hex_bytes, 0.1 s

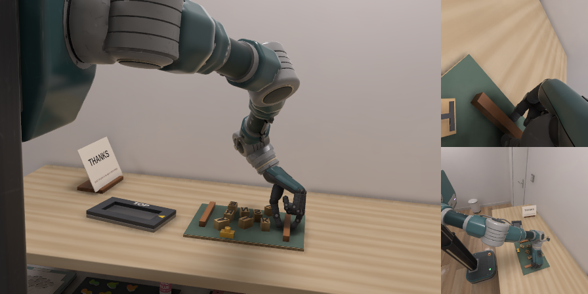R 186 487 1178, -5 95 -31, 99 0 -15, 10, tips 15 29 124, 15 65 125, 6 44 75, -10 40 66, -22 39 59. Base. Camera 1363, 1 25 97, 100 -5 0

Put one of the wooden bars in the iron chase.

800800800800800800F5B800800800800800800800800800800800800800800800800800800
